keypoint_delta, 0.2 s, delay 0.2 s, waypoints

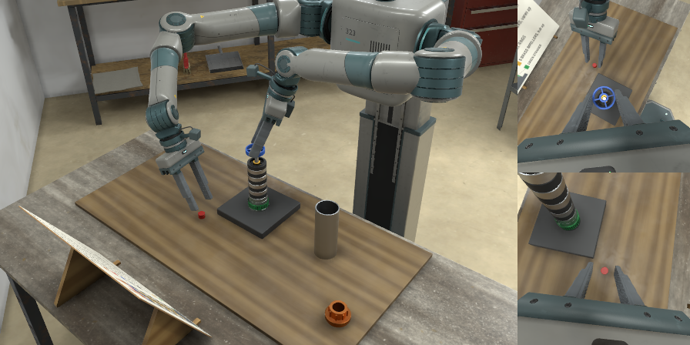R -196 945 1192, 32 92 -23, -60 1 -80, 48. L -37 781 1206, -39 92 4, 9 0 100, 51. Base. Camera 1913, -2 58 81, 100 4 0

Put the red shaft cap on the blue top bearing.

R495521498499501502501500500 L501500500499501490501501509 B500500500
